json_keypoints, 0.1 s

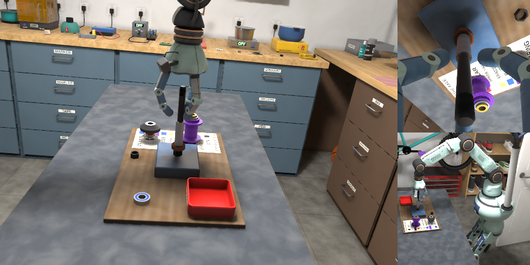R 563 96 1008, -1 0 -100, -59 81 0, 34, tips 0 -25 146, 22 13 147, -21 13 147. Base. Camera 606 -622 1271, 0 92 -40, 99 4 9
{"arm": {"points": [564.4, 97.0, 1127.6, 578.6, 74.8, 1007.5, 547.0, 118.2, 1007.7], "thumb": [0.0, -24.8, 146.3], "index": [21.7, 12.5, 146.7], "middle": [-21.4, 12.5, 146.7]}, "base": [0.0, 0.0, 0.000]}

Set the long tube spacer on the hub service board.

{"arm": {"points": [563.2, 97.6, 1108.4, 577.3, 76.0, 988.4, 546.6, 118.3, 988.5], "thumb": [0.0, -22.7, 146.3], "index": [19.6, 11.0, 146.7], "middle": [-18.9, 10.9, 146.8]}}
